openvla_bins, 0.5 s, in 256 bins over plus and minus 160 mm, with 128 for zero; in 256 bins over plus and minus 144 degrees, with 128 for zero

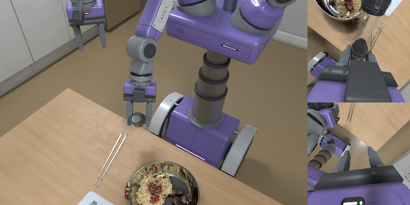R -180 -172 807, 0 71 71, -98 15 -15, 54. L -46 57 856, -6 93 36, -100 -7 2, 46. Camera 772, 0 -71 -71

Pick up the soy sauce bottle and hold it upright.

128 128 128 128 128 128 146 131 127 124 118 137 140 99
